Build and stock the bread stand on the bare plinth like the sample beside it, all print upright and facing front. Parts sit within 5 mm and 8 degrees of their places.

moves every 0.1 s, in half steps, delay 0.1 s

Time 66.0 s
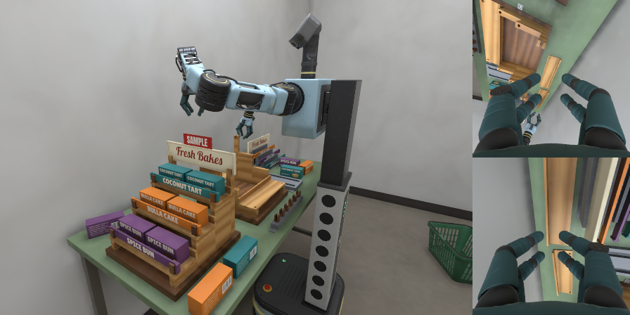C518 R512590645478597514581526448021t519482631i519519631m481519631r481481631e598515635 L459530507504597524402500517030t519523631i519477631m481477631r481523631e487506430

R478620576e454548488
R488622548506500508500e454552488
R494610528506500506500e462546486
R500586512
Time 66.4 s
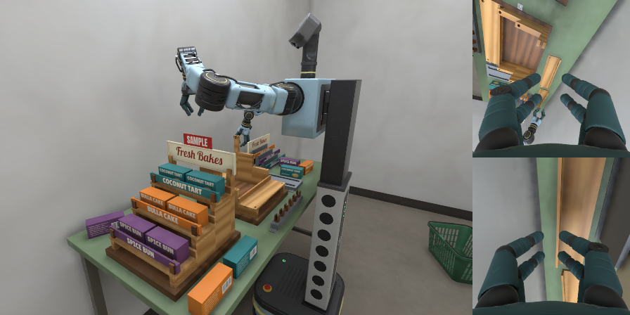C518 R509609655474595516580530448021t519482631i519519631m481519631r481481631e591523634 L459530507505597524402500517030t519523631i519477631m481477631r481523631e487506430

R500560502504500504500
R502536498
R502520498
R502508498
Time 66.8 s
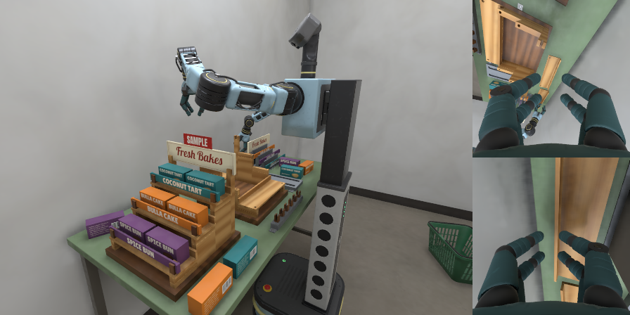C518 R509616656473595517580532449021t519482631i519519631m481519631r481481631e589526633 L459530507505597524402500517030t519523631i519477631m481477631r481523631e487506430

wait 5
R502498498
hold
hold
R500512498
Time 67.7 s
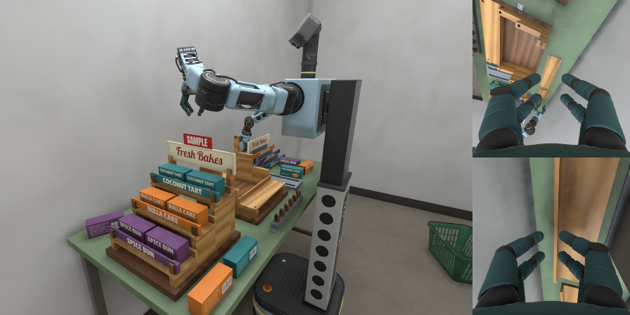C518 R509617656473595518580532449021t519482631i519519631m481519631r481481631e589527632 L459530507505597524402500517030t519523631i519477631m481477631r481523631e487506430

R498528498500502500500
R496548498
R496560500t500503500i500497500m500497500r500503500
R498558500t500505499i500491497m500491497r500509497
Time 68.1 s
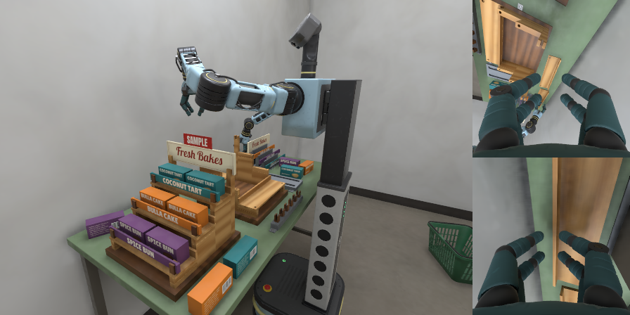C518 R508621656473595518579532448021t519482631i519519631m481519631r481481631e587529631 L459530507505597524402500517030t519523631i519477631m481477631r481523631e487506430

R498546500t500503500i500497500m500497500r500503500
R498528500t500506498i500489496m500489496r500511496
Rt500498501i500502501m500502501r500498501
Rt500505498i500492497m500492497r500508497
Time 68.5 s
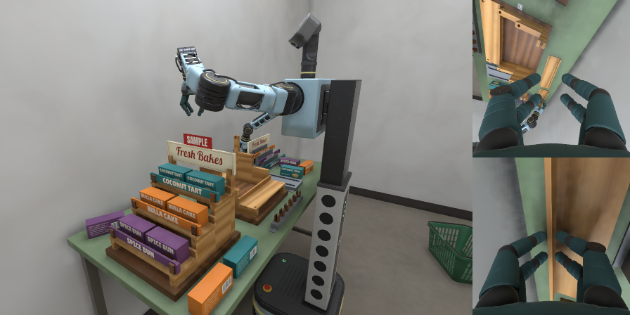C518 R507629656473595518579532448011t519486630i519513630m481513630r481487630e583534629 L459530507505597524402500517030t519523631i519477631m481477631r481523631e487506430

Rt500502502i500505502m500505502r500496502
hold
Rt500501500i500498500m500497500r500503499
Rt500512493i500479490m500478490r500522490
